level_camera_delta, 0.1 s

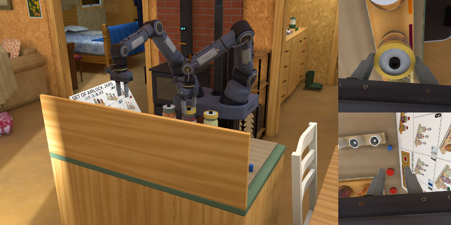R -253 533 1712, 0 100 0, -85 0 52, 36. L 84 637 1742, 0 100 0, 67 0 74, 72. Base. Camera 783, -1 35 94, 100 3 0

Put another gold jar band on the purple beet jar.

R500500500 L500501500500551500490
